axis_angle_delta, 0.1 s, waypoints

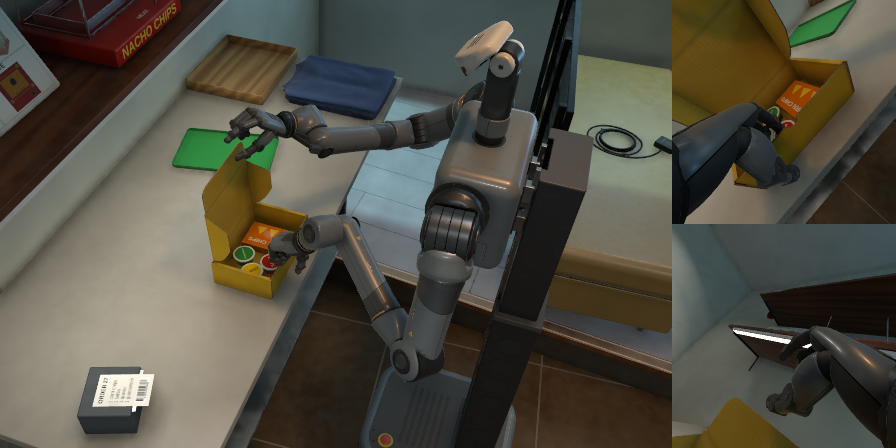R 604 63 1239, 54 77 -35, 20 28 94, 36, tips 17 11 123, 27 82 125, 6 44 75, -13 40 67. L 459 105 935, 2 0 -100, -97 25 -2, 24, tips 17 -18 124, 26 -74 125, 6 -43 75, -13 -41 67. Base. Camera -14 1153 2205, 23 -68 -70, -94 -34 2

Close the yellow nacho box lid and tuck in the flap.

right position: 4.6 -0.2 -0.8; rotation: 0.82 -0.57 0.00 6.1; thumb: 0.0 0.0 0.0; index: 0.0 0.0 0.0; middle: 0.0 0.0 0.1; ring: 0.0 0.0 0.0
left position: -0.1 0.0 -1.1; rotation: -0.18 0.98 -0.07 1.1; gripper: 2.4; thumb: 0.0 0.0 0.0; index: 0.0 0.0 0.0; middle: 0.0 0.0 0.4; ring: 0.0 0.0 0.0
base: 0.0 0.0 0.0
